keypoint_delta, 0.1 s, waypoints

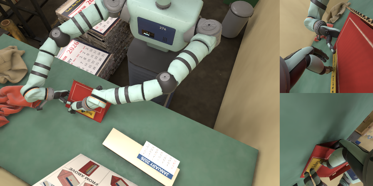R -308 883 370, 83 34 -44, 26 47 85, 1, tips 12 27 104, 16 39 99, 5 42 106. L -278 873 322, -15 99 0, 99 15 8, 26, tips 11 -27 105, 17 -65 105, 3 -65 105. Base. Camera 904, 2 90 44, 100 -2 0

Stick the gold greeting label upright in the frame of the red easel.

R499500500501502503499498495t506512496i500492495m498499497 L500507500504501500495499501t500500500i500500500m500500500 B501501500
